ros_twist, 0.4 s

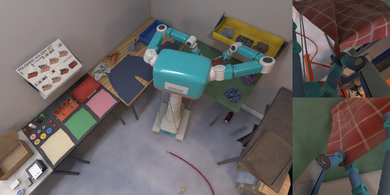R 379 -316 1077, 7 26 -96, 90 40 17, 0, tips 0 -2 124, 75 0 122, 0 10 127, -75 0 122. L 270 -109 1136, -8 -49 -87, 97 -24 5, 0, tips 0 3 124, 83 0 119, 0 -5 127, -83 0 119. Base. Camera -792 -85 2350, 40 22 -89, 35 -93 -8

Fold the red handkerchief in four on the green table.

right_twist: {linear: {x: -0.012, y: -0.063, z: 0.049}, angular: {x: -0.38, y: -0.06, z: 0.20}}
right_gripper: {position: 0.000}
right_thumb: {thumb_x: 0.000, thumb_y: 0.000, thumb_z: 0.000}
right_index: {index_x: 0.000, index_y: 0.000, index_z: 0.000}
right_middle: {middle_x: 0.000, middle_y: 0.000, middle_z: 0.000}
right_ring: {ring_x: 0.000, ring_y: 0.000, ring_z: 0.000}
left_twist: {linear: {x: -0.033, y: -0.045, z: -0.049}, angular: {x: -0.16, y: 0.02, z: -0.02}}
left_gripper: {position: 0.000}
left_thumb: {thumb_x: 0.000, thumb_y: 0.000, thumb_z: 0.000}
left_index: {index_x: 0.000, index_y: 0.000, index_z: 0.000}
left_middle: {middle_x: 0.000, middle_y: 0.000, middle_z: 0.000}
left_ring: {ring_x: 0.000, ring_y: 0.000, ring_z: 0.000}
cmd_vel: {linear: {x: 0.000, y: 0.000}, angular: {z: 0.000}}
